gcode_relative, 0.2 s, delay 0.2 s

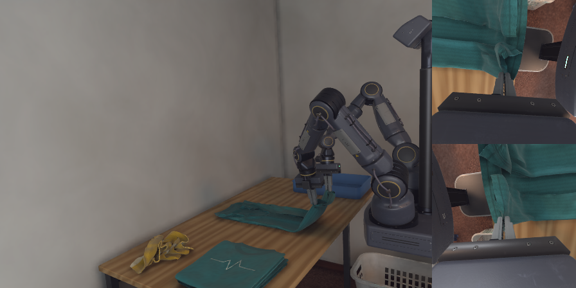R 373 -90 917, -8 18 -98, 100 0 -8, 4. L 373 102 916, -8 -18 -98, -100 0 9, 2. Base. Camera -154 1445 1404, 60 -79 -15, -80 -60 -8

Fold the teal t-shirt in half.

T1 G91 G1 X20.1 Y1.0 Z13.4 A0.0 B-0.6 C0.0 S0.6
T2 G91 G1 X20.0 Y-0.6 Z12.6 A0.3 B-0.9 C0.0 S0.1
